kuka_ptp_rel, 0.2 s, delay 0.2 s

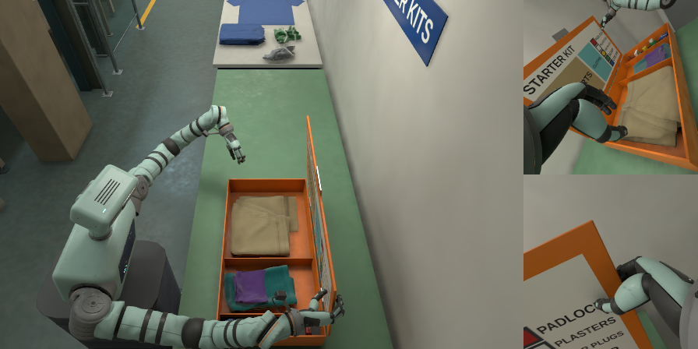R joints 82 20 26 69 50 -77 72, 779 -217 361, 52 80 -29, 85 -51 10, 26, tips 13 20 105, 18 58 106, 4 59 105. L joints 31 76 23 92 143 -107 0, 490 419 242, 16 -20 -97, -62 74 -26, 32, tips 13 -17 104, 18 -62 105, 3 -62 105. Torso joints 160. Base. Camera 587 -566 1238, 1 67 -74, 100 0 0

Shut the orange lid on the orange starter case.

R: PTP_REL {A1 -0.28, A2 0.18, A3 -0.55, A4 2.91, A5 0.18, A6 -2.88, A7 0.93}
R: GRIP(25.2)
R: SET_thumb({thumb_x -0.5, thumb_y 0.2, thumb_z -0.9})
L: GRIP(32.3)
